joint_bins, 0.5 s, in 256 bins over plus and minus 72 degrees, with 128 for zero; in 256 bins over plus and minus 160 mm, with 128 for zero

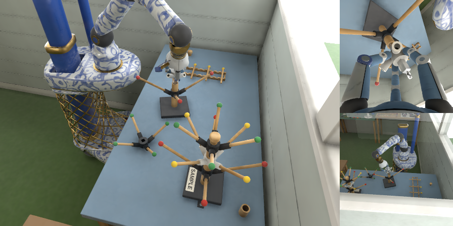R joints 23 35 -29 76 30 96 -153, 442 -240 228, -6 44 -90, -15 88 44, 35, tips 0 -21 146, 25 11 153, -25 11 153. Torso joints 457. Base. Camera 469 -1070 819, -4 70 -71, 100 7 1

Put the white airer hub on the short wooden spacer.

128 131 130 134 129 120 125 35 128 128 128 128 128 128 128 128 128 128 128 128 128
